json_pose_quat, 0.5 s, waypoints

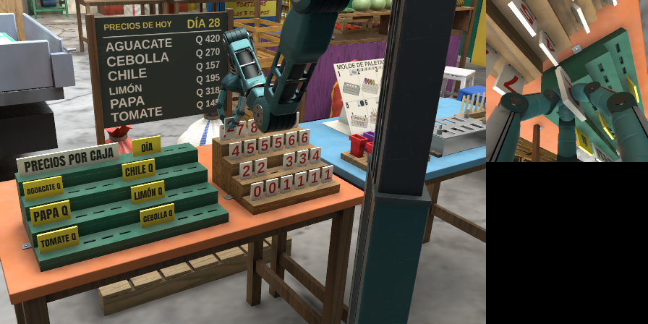R 319 -333 233, 18 18 -97, 33 92 24, 2, tips 0 -7 151, 12 7 153, -6 3 152. Base. Camera 60 1063 709, 14 -91 -39, -99 -16 2
{"arm": {"position": [0.319, -0.333, 0.233], "rotation": [0.075, 0.175, 0.976, 0.107], "gripper": 0.002, "thumb": [0.000, -0.007, 0.151], "index": [0.012, 0.007, 0.153], "middle": [-0.006, 0.003, 0.152]}, "base": [0.000, 0.000, 0.000]}

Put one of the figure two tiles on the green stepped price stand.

{"arm": {"position": [0.477, -0.289, 0.235], "rotation": [0.063, 0.177, 0.975, 0.117], "gripper": 0.005, "thumb": [0.000, 0.005, 0.143], "index": [-0.011, -0.007, 0.138], "middle": [0.012, -0.007, 0.138]}, "base": [0.000, 0.000, -0.001]}
